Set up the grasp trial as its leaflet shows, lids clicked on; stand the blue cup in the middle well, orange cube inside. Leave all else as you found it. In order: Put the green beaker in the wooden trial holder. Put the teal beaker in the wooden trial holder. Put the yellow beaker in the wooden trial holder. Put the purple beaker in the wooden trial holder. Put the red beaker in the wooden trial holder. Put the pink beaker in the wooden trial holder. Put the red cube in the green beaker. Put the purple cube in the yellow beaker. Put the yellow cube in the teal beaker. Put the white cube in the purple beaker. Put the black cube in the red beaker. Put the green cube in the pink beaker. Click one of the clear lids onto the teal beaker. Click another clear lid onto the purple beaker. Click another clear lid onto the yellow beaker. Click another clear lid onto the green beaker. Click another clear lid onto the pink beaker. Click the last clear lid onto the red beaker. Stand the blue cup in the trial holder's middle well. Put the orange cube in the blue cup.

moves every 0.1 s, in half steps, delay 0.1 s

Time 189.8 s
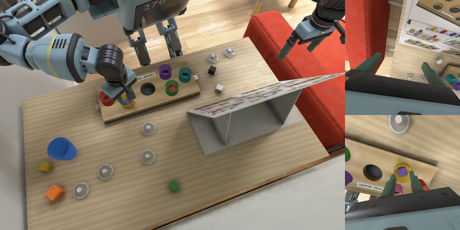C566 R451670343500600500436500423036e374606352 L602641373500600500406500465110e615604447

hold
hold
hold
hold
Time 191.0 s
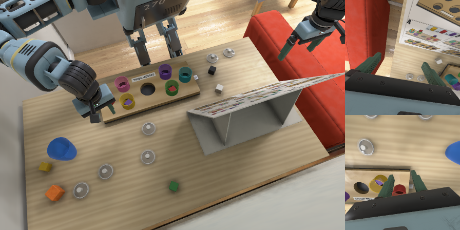C566 R434664321503600495416500446046e365607361 L602641373500600500406500465110e615604447

R436488415494534500500
R434490417494534500500
R434492417493534498500
R433494418493534498500
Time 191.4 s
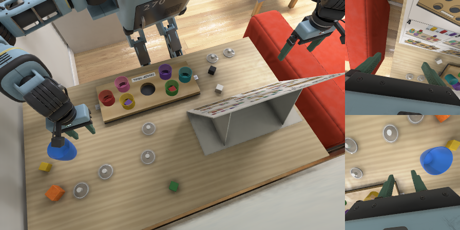C566 R420662302503600491405501470046e363607363 L602641373500600500406500465110e615604447

R433500418493534501500e511492488 Le501500501
R433506421493534501500
R428514428493534501500
R420528443493534501500
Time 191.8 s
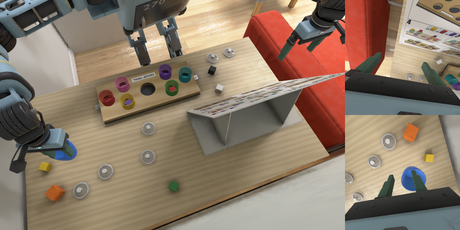C566 R405662285501599486400501495046e365606360 L602641373500600500406500465110e615604447

R416540465493526501500
R416546486496518501500
R433540503
R455530510499504501500
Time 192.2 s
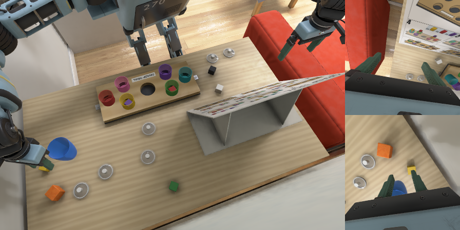C566 R387670279498599483401500513046e365608361 L602641373500600500406500465110e615604447

R480516507
R494504502
R501500501
hold
R500502500
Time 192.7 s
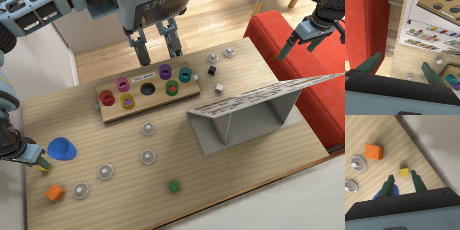C566 R383673280498598483401500514046e363608364 L602641373500600500406500465110e615604447

R497516500500502500500
R496532501500506500500
R496538501500506500500
R496534501500504500460
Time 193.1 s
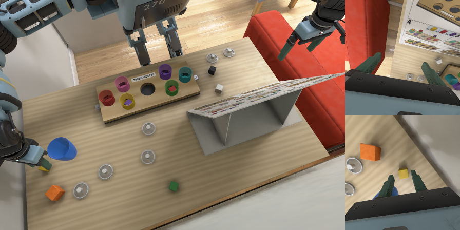C566 R382679280497598483401500517046e363609363 L602641373500600500406500465110e615604447

R497522500500502500460
R500508500500500500460
R500502500
hold
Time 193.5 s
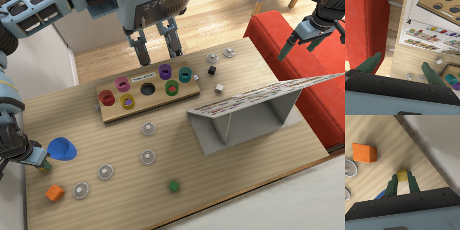C566 R382681280497599483402500517026e363610363 L602641373500600500406500465110e615604447

R500500500
R503496500
R519486494500496500500
R539478487500492500500
R568470477500488500500
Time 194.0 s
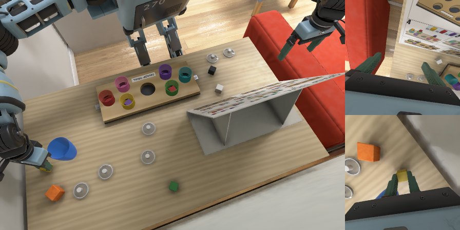C566 R384680280497599483401500515026e364610362 L602641373500600500406500465110e615604447

R589466474500484500500e533484465
R601466491500482500500
R604468512500482500500
R601474533500480500500
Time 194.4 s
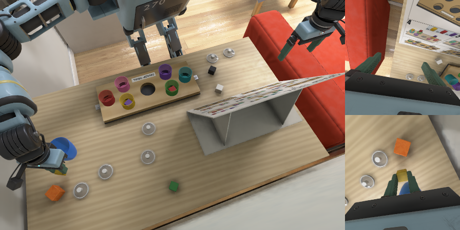C566 R404673277499599483400500503026e370607356 L602642373500600500406500465110e615604447

R595478550499480499500
R591482561500482497500
R585486569501482499500
R583488573501480499500
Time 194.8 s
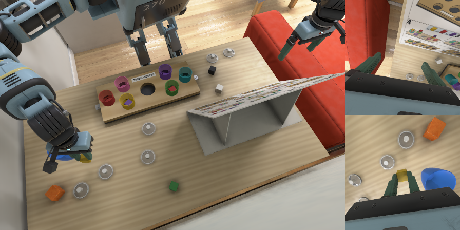C566 R424668288502598482401500489026e371606355 L602641373500600500406500465110e615604447

R580488576503480500500
R580490579503480500500e513492488
R579490580500482500500e515486487
R579490580500482500500
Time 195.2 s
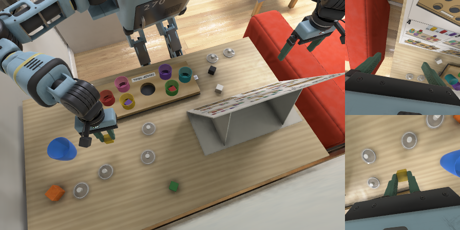C566 R442665304504598483403500474026e373606353 L602641373500600500406500465110e615604447

R579490580501480499500
R577492578501480499500
R577492578501482499500
R577492581500482500500e553488466
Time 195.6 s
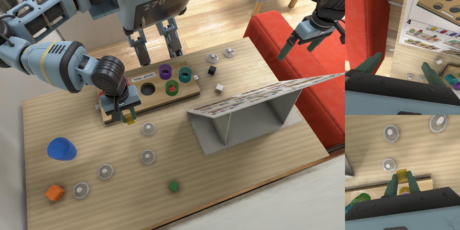C566 R459663322507598484408500461026e379604349 L602641373500600500406500465110e615604447

R577494581500480500500e560484465
R577494581500480500500
R577496581501482499500
R574498581501486499500
